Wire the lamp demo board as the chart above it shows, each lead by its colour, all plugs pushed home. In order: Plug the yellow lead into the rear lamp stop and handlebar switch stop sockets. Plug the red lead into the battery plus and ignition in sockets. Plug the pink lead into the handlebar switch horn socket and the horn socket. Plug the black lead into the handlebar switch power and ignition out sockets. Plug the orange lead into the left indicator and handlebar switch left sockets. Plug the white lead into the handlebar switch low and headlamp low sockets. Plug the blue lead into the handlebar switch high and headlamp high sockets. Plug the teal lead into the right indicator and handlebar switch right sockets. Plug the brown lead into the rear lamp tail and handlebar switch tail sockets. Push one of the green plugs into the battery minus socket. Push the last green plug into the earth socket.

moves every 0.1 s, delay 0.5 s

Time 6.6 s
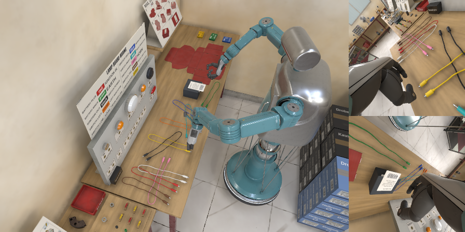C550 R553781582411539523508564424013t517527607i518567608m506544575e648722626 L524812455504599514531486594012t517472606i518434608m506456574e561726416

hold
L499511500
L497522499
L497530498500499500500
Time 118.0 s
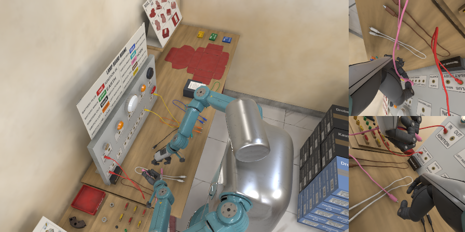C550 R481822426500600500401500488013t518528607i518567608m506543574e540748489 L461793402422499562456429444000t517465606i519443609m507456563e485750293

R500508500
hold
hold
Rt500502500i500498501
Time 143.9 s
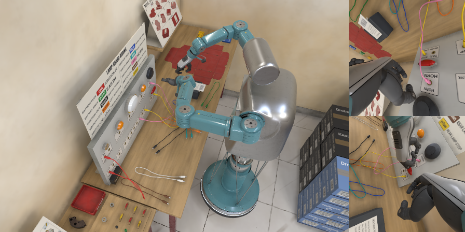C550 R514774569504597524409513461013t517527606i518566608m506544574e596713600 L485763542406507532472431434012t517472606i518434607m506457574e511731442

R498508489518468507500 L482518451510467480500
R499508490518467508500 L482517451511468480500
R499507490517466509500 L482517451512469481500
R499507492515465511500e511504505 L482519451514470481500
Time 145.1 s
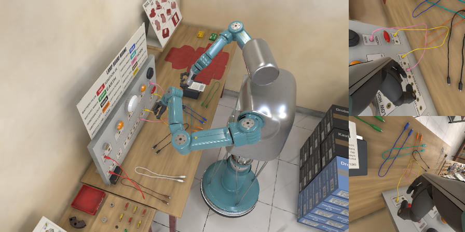C550 R507781557418545535500560420013t517527606i518566608m506544574e596715601 L470785477464581454539468414012t517472606i518434607m506457574e510748407

L495537485514487494500
L496528488509492497500
L497520492505497499500
L499510496
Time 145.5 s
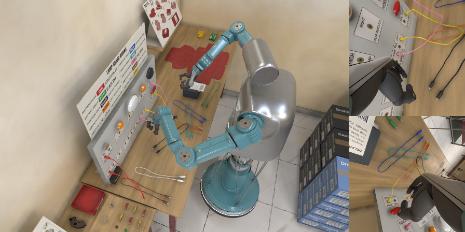C550 R507781555410538522509564424013t517527606i518566608m506544574e597715601 L467805465497597474564482425012t517472606i518434607m506457574e517758394

L500503499500500500500
hold
L500500500
L500502500
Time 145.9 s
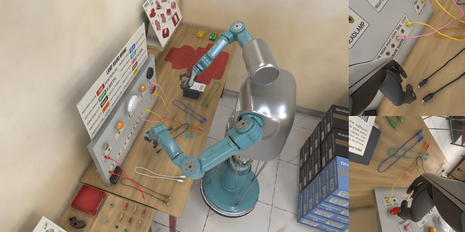C550 R507781556411539523509564424013t517527606i518566608m506544574e597715601 L465819460508599492574489434012t517472606i518434607m506457574e523764389

L503510503
L505519505
L505525505
L504525504
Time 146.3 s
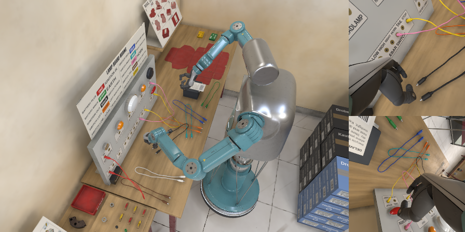C550 R507781556411539523508564424013t517527606i518566608m506544574e597715601 L465821459508599493575489434012t517472606i518434607m506457574e523764389

L502521502500499501500
L501515501
L500507500
hold
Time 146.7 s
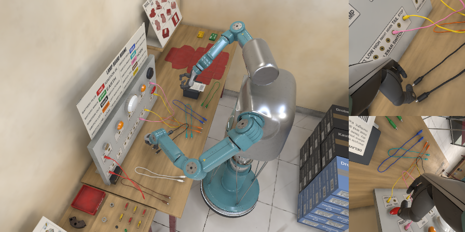C550 R507781556411539523508564424013t517527606i518566608m506544574e597715601 L467828461508599493575489434012t517472606i518434607m506457574e524767391

L501504499
hold
hold
hold
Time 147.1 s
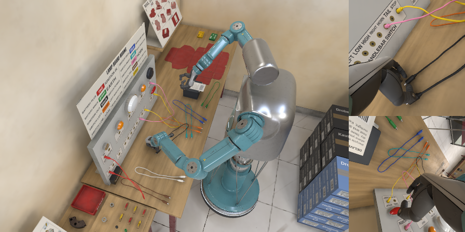C550 R507781556411538523508564424013t517527606i518566608m506544574e597715601 L467834461508599493575490435012t517472606i518434607m506457574e525769392

Lt501496500i500503500
Lt500495500i500504500
Li500504500
Lt500497500i500505500
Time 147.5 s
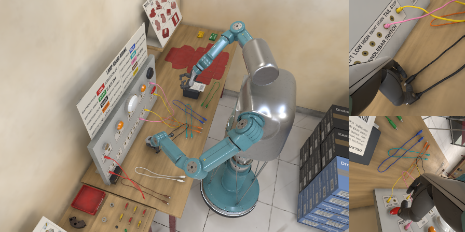C550 R507781556411538523508564424013t517527606i518566608m506544574e597715601 L467834461508599493575489435012t517472606i518434607m506457574e525769393

Li501505500
Lt501498500i501505500
Lt501497500i501505500
L501503499t500497500i500505500
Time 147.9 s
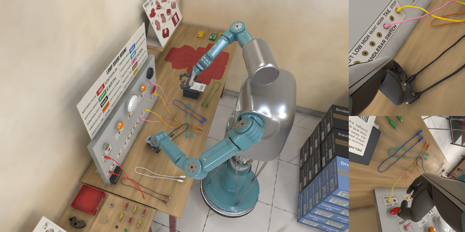C550 R507781556411539523508564424013t517527606i518566608m506544574e597715601 L467834461508599493575489435007t517469606i518437607m506457574e525769393

Lt500501500i499500500
Lt500498498i500502498m500500499
Lt501495497i501504497m500500497
Lt501494497i501506497
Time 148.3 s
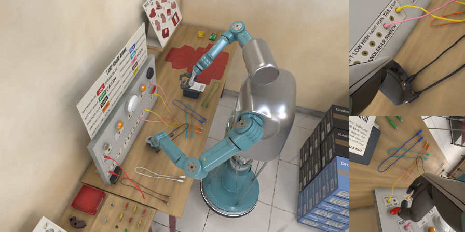C550 R507781556411539523508564424013t517527606i518566608m506544574e597715601 L467834461508599493575489435002t518467606i519443608m506457574e525769393

L501500499m500500497
L500492499t501494498i501507497m500500497
L500481500500501500500m500500497
L500468500m500500497
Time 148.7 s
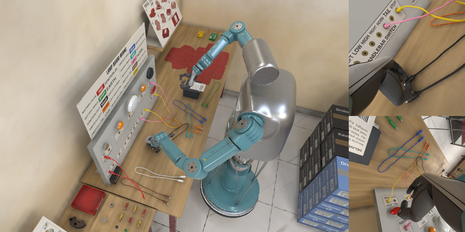C550 R507781556411539523508564424013t517527606i518566608m506544574e597715601 L467834461508599493575490435001t517466605i519443607m506457573e525770393

L500458500500503500500e492482490
L500449500501507501500m500500497e490477489
L500444501501511501500e490476489
L500441501501513501500t500493497m500500497
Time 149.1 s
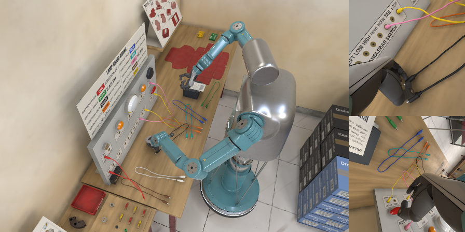C550 R507781556411539523508564424013t517527606i518566608m506544574e597715601 L468830461508599493575490434000t518465606i519444608m506457569e525768391

R500500496 L503441505502514500500
R501497482 L512447516502514500500
R502495466500499501500 L521459528502514501500m500499498
R502492453500495505500 L530476540502514501500
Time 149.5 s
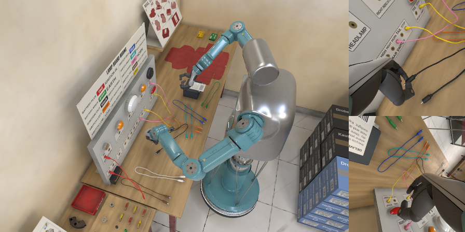C550 R507781556411538523508564424013t517527606i518566608m506544574e597715601 L467809461505600493568492427000t518466606i519444608m506457566e521760386

R503491443501490509500 L535489546502514500500
R504490438501486514500 L537496548502515500500
R504490438501483516500 L535497546502514501500
R504491441501481517500e477520487 L532498541502513501500
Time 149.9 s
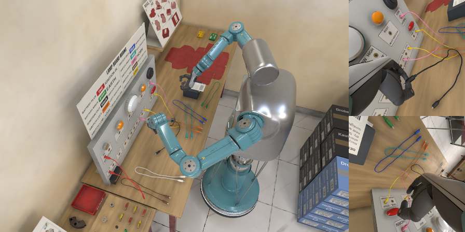C550 R507780548410538522509564424013t517527606i518566608m506544574e594717600 L472787468502600495552495415000t518465606i519444608m506456564e517752388

R504492448501482516500 L526498534502512500500
R503494460500485513500 L520498525502509500500
R502496473500488510500 L513499517501505500500
R501498487 L506499509501502500500
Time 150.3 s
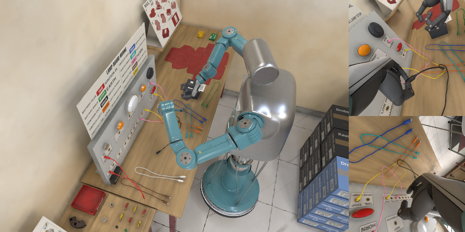C550 R508775522402521505511567427013t517527606i518566608m506544574e583725595 L487784488500600497533497406001t517465606i519444608m506456563e514754400

R501499497500498502500 L502500503
R500500500
hold
hold
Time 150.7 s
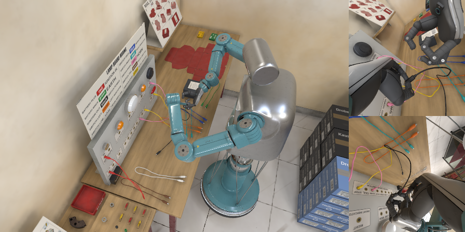C550 R509772503402502483513570430013t517527606i518566608m506544574e576731591 L496783500500600499520500402001t517465606i519444608m506456563e513755408

hold
hold
hold
hold
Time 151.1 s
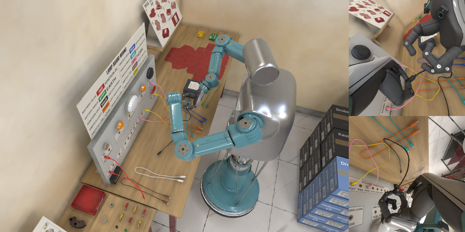C550 R510772502402500481513571430013t517527606i518566608m506544574e576732591 L497783500500600500519500402001t517465606i519444608m506456563e513755409

R493510499500500502500
R486519497499500505500
R482522496499500506500
R482519495499500505500
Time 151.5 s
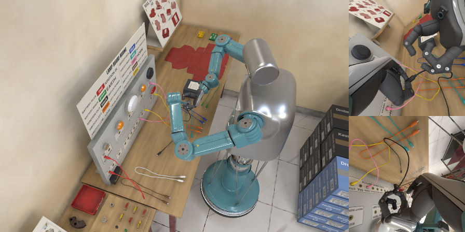C550 R510772502402500481513571430013t517527606i518566608m506544574e576732591 L497783500500600500519500402001t517465606i519444608m506456563e513756409

R483512496 Lt501494497i502508495m500499500
R486506497500500502500
R492502499
R497501499500500500500
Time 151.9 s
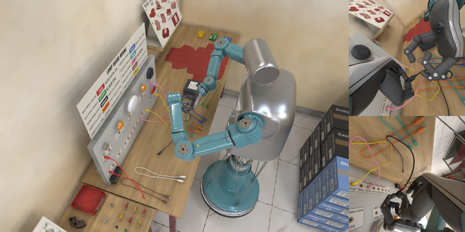C550 R505778501402494481509571430013t517527606i518566608m506544574e575740588 L497783500500600500519500402001t517465606i519444608m506456563e513756409

hold
R500500500
hold
Rt500504500i500496500
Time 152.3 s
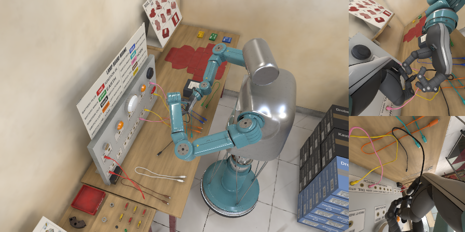C550 R499781499402491481507571429013t517527606i518566608m506544574e573745585 L497783500500600500519500402001t518465606i520444608m506455563e513755409

Rt500505500i500495500
Ri500495500
Ri500495500
Ri501495500
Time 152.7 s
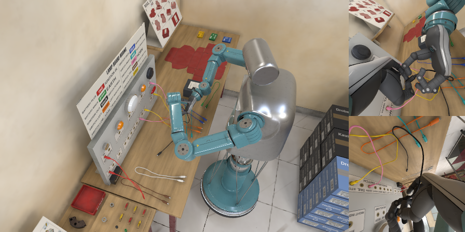C550 R499781499402491481507570429013t517527606i518566608m506544574e573745585 L497783500500600500519500402001t518465606i520444608m506455563e513755409

Rt500496500i500495500
Rt500496500i500495500
Ri500495500
Rt500501500i500499499
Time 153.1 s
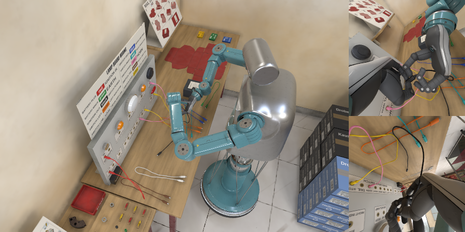C550 R499781499402491481507571429006t517532606i518561608m506544574e573745585 L497783500500600500519500402001t518465606i520444608m506455563e513756409

Rt501509497i502493495m500500499
Rt502516493i503487490m500500497
Rt502515493i503486491
Rt501512495i502486492m500500497
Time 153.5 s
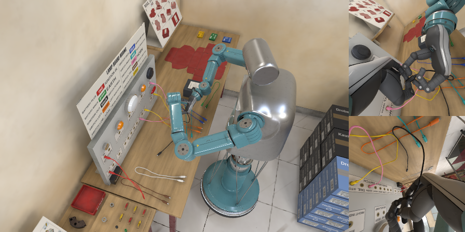C550 R499781499402491481507570429006t517529606i519556609m506544574e573745585 L497783500500600500519500402001t518465606i520444608m506455563e513755409

Rt501512494m500500497
Ri503485490m500500497
Rm500500497
hold
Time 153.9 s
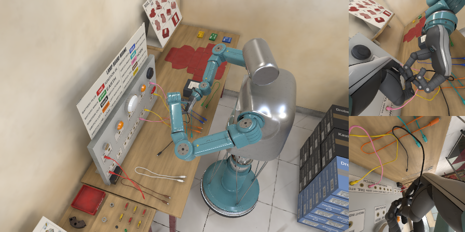C550 R499781499402491481507571429002t518533606i519555608m507544571e573745585 L497783500500600500519500402001t518465606i520444608m506455563e513755409

Rm500500497 Lt500496499i500505497
Lt500499500i500501500
Rm500500497 L500499500t500501500i500499500
Lt500502500i500499500
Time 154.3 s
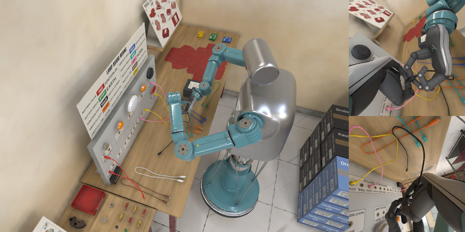C550 R499781499402491481507571429001t518534606i519556609m507544568e573745585 L497783500500600500519500402001t518465606i520444608m506455563e513755409

Lt500503500i500498500
Rm500501499 Lt500503500i500498500
Lt500507501i500492499m500501503
Lt500504500i499492499m500501506
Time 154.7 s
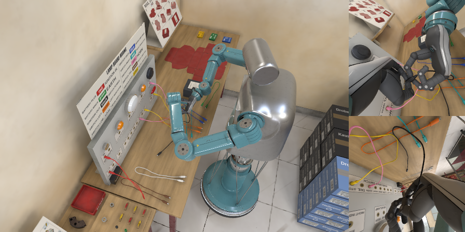C550 R499781500402491481507571429001t518534606i519556609m507544565e573745585 L497783500500600500519500402002t517466606i519443608m506455563e513755409

Lt500502500
Li499498500m500500506
Li499500500m500500506
Lm500501505
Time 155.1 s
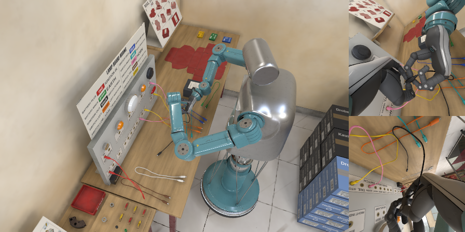C550 R499781499402491481507571429001t518534606i519556609m507544563e573745585 L497783500500600500519500402008t517470606i519440608m506455563e513755409

L499496499
L498483498m500500501
R503500501 L494473493e493483496
R513502504 L484474478500499500500
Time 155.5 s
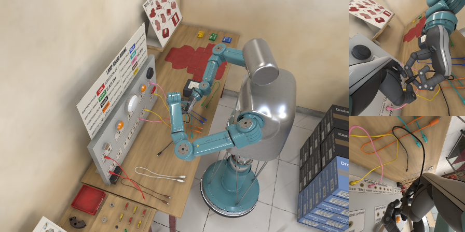C550 R499781499402491481507571429002t518534606i519556609m507545563e573745585 L497783500500600500519500402012t517472606i518434608m506456571e513755409

R513504504500500498500 L475485462500496499500
R492503500501500494500 L475503452500492499500
R475502498502499492500 L477518446500489500500
R480501498 L478525444500487500500
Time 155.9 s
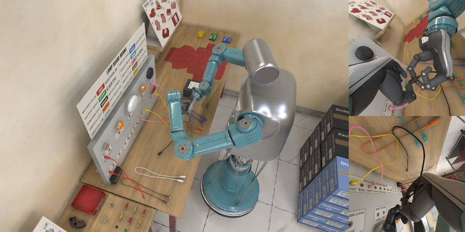C550 R499781500402491481507570429002t518534606i519556609m507545563e573745586 L496777499500600500519500402012t517472606i517434607m506457574e511752408

R493499499500500498500 L481529447499486500500
L484537454499485500500
R501500501 L486546462500485500500
L487554469500486500500
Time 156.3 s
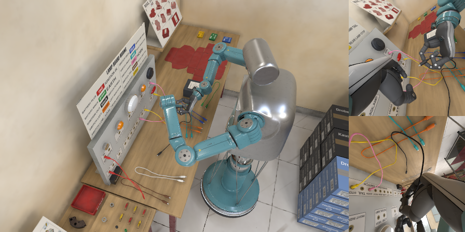C550 R497783500402498481512571430002t518534606i519556609m507545563e571740585 L485776480500600500530500405012t517472606i517434607m506456574e515751392

L489556475500486500500
L491553480500486500500
L493546483499488500500
L494536487499492501500
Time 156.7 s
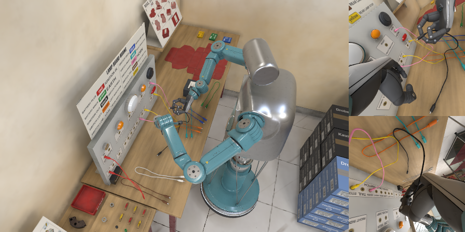C550 R495783500402500481514571430002t518534606i519556609m507545563e570739584 L478792459500600500550500413012t517472606i517434607m506456574e524754376

L496524491500496501500
L499511496
L500503499
Rt500511494i503484488
